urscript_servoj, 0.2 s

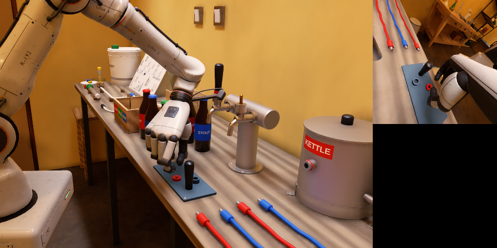R joints -33 27 100 -50 104 124, 479 171 42, 0 0 -100, -47 -88 -1, 13, tips 25 42 154, 25 91 157, 9 62 105, -14 57 94, -30 55 84. Torso joints 412. Base. Camera 449 -704 467, 7 95 -31, 100 -6 1
servoj([-0.5718, 0.4737, 1.7391, -0.8692, 1.8215, 2.1684])
rq_move(231)
set_thumb([0.025, 0.042, 0.154])
set_index([0.025, 0.091, 0.157])
set_middle([0.009, 0.062, 0.105])
set_ring([-0.014, 0.057, 0.094])
set_little([-0.030, 0.055, 0.084])
set_torso([0.412])
set_base([0.000, 0.000, 0.0000])

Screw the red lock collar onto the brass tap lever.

servoj([-0.5733, 0.4761, 1.7368, -0.8710, 1.8250, 2.1683])
rq_move(232)
set_thumb([0.025, 0.043, 0.155])
set_ring([-0.014, 0.057, 0.093])
set_little([-0.029, 0.055, 0.084])
set_base([0.000, 0.000, -0.0002])
